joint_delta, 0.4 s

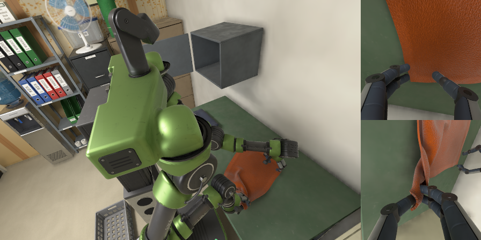R joints -20 -41 141 -13 -100 -4, 302 -192 87, 66 7 -74, 66 41 63, 0, tips 0 -6 145, 12 4 146, -12 4 147. L joints -35 33 61 -34 -115 -47, 581 -40 50, 18 0 -98, -24 97 -4, 44, tips 0 31 145, 12 -30 147, -12 -30 147. Torso joints 639. Base. Camera 62 -486 935, 9 77 -63, 95 -25 -18

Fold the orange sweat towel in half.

R463531489500482489500t500526484i500481489m500477487 L500500501500500500501t500500500i500500500 B500500466
